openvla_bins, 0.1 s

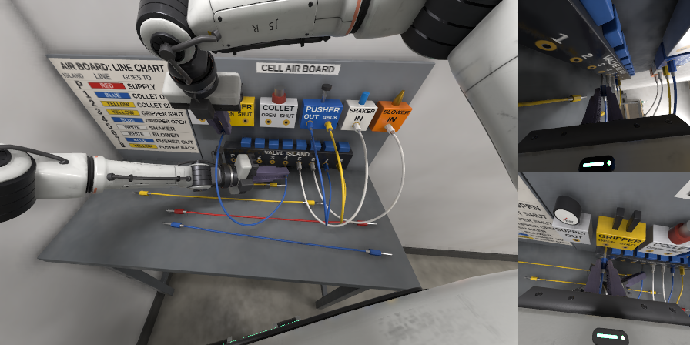R -91 -114 457, 4 22 97, 100 5 -5, 13. L 77 3 568, 89 -3 46, 34 -62 -70, 13. Base. Head -13 47. Camera 485, 0 -68 -73

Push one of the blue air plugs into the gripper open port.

129 126 130 128 128 128 0 128 126 131 128 128 128 0 128 128 128 128 128
